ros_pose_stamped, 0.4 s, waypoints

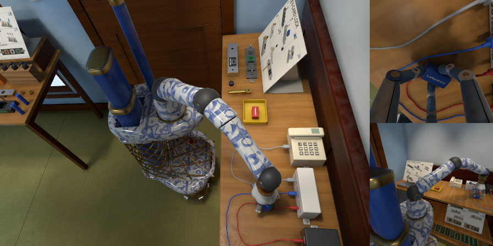R 475 -444 27, 0 -1 -100, 60 -80 0, 33, tips 0 -24 146, 22 12 146, -21 12 146. Base. Camera 362 -739 1097, -18 52 -84, 98 8 -16
pose: {position: {x: 0.4752, y: -0.4444, z: 0.0266}, orientation: {x: 0.949, y: 0.315, z: -0.001, w: 0.003}}
gripper: {position: 0.0327}
thumb: {thumb_x: 0.0000, thumb_y: -0.0239, thumb_z: 0.1462}
index: {index_x: 0.0215, index_y: 0.0119, index_z: 0.1465}
middle: {middle_x: -0.0215, middle_y: 0.0121, middle_z: 0.1464}
base: {forward: 0.0000, left: 0.0000, turn_left: 0.000}

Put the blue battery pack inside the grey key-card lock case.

pose: {position: {x: 0.4753, y: -0.4434, z: 0.0650}, orientation: {x: 0.949, y: 0.314, z: -0.001, w: 0.003}}
gripper: {position: 0.0178}
thumb: {thumb_x: 0.0000, thumb_y: -0.0143, thumb_z: 0.1426}
index: {index_x: 0.0071, index_y: 0.0046, index_z: 0.1401}
middle: {middle_x: -0.0070, middle_y: 0.0044, middle_z: 0.1397}
base: {forward: 0.0000, left: 0.0001, turn_left: 0.000}
